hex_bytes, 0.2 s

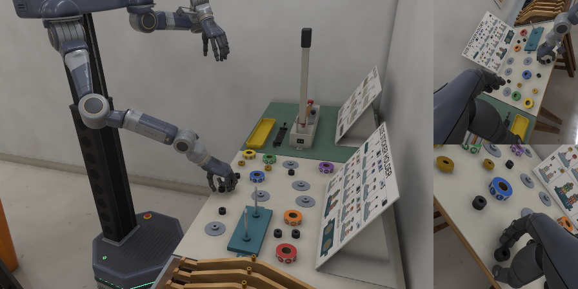R -19 682 1013, 0 100 0, 100 0 4, 38, tips 15 20 124, 23 72 126, 6 73 125, -10 40 66, -21 39 60. L -35 281 1368, 0 100 0, -48 0 88, 96, tips 15 12 123, 21 -106 124, 4 -106 125, -13 -107 122, -28 -104 102. Base. Camera 697, -2 45 89, 100 5 0

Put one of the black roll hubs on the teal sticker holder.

8068037F1800800800ADF80181C8018017DD8028007D3800800800800800800800800800800800800800000800800800800800800800800800800800800800800800800800800
